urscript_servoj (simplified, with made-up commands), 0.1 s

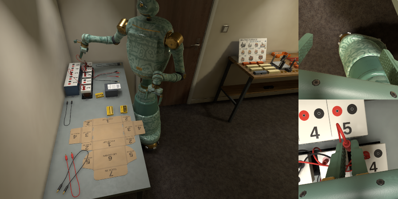R joints -32 37 51 110 68 -100 46, 220 -657 205, 24 -36 -90, -65 -75 13, 11. L joints -14 15 -9 132 55 -127 63, 283 237 121, 19 0 -98, 0 -100 1, 110. Torso joints 479. Base. Camera 1256 755 1036, -67 -38 -64, -53 84 6
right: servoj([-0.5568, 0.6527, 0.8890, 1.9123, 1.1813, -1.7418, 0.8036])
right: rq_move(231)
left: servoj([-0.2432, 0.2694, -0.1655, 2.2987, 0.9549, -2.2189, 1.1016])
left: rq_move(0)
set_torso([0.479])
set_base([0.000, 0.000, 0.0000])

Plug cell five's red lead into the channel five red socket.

right: servoj([-0.4175, 0.5983, 0.8591, 1.7627, 0.9849, -1.3797, 0.6074])
right: rq_move(254)
